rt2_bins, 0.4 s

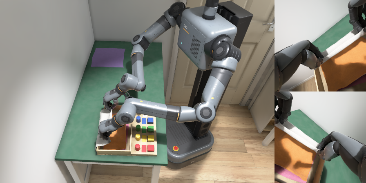R 613 37 96, -1 1 -100, 92 -38 -1, 0, tips 17 46 120, 25 60 124, 6 61 124, -13 56 121. L 682 198 96, 1 0 -100, -92 39 -1, 0, tips 17 -46 120, 24 -58 125, 6 -56 124, -13 -51 121. Base. Camera 769 825 1051, -26 -64 -72, -93 37 0

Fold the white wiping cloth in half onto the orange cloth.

0 105 137 111 128 128 128 255 128 128 128 128 127 127 128 128 128 128 128 128 105 137 111 128 128 128 255 128 128 128 128 128 128 128 128 128 128 128 128 128 128 128
